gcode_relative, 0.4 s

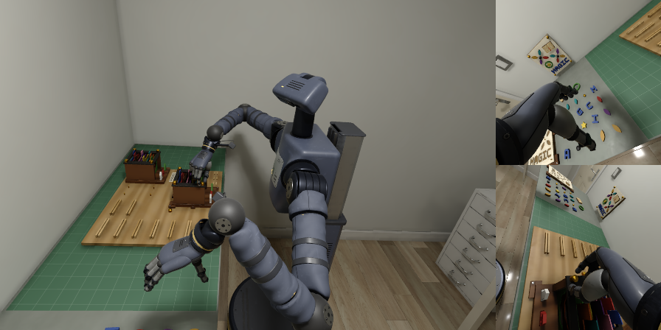R 414 -130 149, 4 6 -100, 49 87 7, 14, tips 15 25 124, 15 67 126, 6 43 72, -10 40 63, -21 39 58. L 407 455 246, 0 0 -100, -100 0 0, 96, tips 15 12 123, 21 -106 124, 4 -106 125, -13 -107 122, -28 -104 102. Base. Camera 306 902 784, -7 -88 -46, -100 4 7

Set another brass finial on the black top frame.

T1 G91 G1 X0.1 Y0.2 Z11.1 A0.0 B0.0 C0.0 S16.0
T1 M100 (index) 0.4 0.9 -0.9
T1 M100 (middle) 0.3 -0.2 1.4
T1 M100 (ring) 0.0 -0.1 1.7
